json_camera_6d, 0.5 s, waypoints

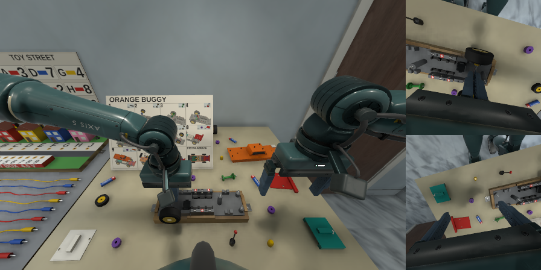R 198 124 310, 0 81 58, -100 0 0, 110. L -83 171 377, 0 82 57, -100 0 -1, 4. Base. Head 0 35. Camera 442, 0 -82 -57
{"right": {"position": [0.198, 0.124, 0.310], "rotation": [-0.002, 0.580, -0.815, -1.000, -0.001, 0.001], "gripper": 0.110}, "left": {"position": [-0.083, 0.171, 0.377], "rotation": [0.006, 0.572, -0.820, -1.000, 0.003, -0.005], "gripper": 0.004}, "base": [0.000, 0.000, 0.000], "head": [0.001, 0.610]}

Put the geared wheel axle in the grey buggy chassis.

{"right": {"position": [0.198, 0.124, 0.310], "rotation": [-0.002, 0.580, -0.815, -1.000, -0.002, 0.001], "gripper": 0.110}, "left": {"position": [-0.083, 0.187, 0.389], "rotation": [0.006, 0.574, -0.819, -1.000, 0.006, -0.003], "gripper": 0.000}, "base": [0.000, 0.000, 0.000], "head": [0.004, 0.610]}
